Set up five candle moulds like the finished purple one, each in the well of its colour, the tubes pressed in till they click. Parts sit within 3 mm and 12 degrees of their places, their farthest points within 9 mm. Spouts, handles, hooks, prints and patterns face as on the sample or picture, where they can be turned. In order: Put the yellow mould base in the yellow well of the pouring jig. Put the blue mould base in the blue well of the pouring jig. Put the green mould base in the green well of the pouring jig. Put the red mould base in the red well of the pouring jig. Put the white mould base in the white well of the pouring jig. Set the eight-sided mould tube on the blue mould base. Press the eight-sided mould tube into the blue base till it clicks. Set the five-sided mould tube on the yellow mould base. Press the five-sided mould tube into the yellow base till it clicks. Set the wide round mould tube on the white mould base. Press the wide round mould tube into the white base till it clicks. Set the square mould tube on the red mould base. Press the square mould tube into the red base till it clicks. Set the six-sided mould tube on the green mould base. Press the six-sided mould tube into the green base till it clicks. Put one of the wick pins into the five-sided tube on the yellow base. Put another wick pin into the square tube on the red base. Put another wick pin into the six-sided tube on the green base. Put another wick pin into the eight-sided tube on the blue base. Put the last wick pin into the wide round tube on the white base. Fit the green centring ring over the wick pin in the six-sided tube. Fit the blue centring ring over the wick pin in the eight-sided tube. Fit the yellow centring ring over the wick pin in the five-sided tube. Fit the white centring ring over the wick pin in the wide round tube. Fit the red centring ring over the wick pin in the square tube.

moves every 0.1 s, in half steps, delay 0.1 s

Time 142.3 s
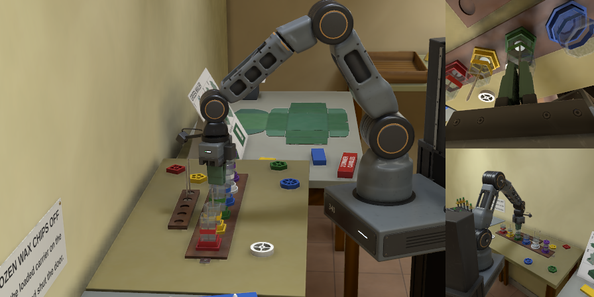C518 R492665684500600499537501593014e563567689

hold
hold
R500498500
R500492500
R500482500
R500472500
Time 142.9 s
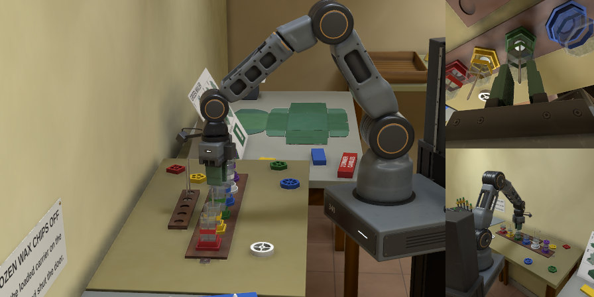C518 R492664684500600499537501593022e563567689

R498466504
R486468520
R472474538
R458484554500502500500
R450490565
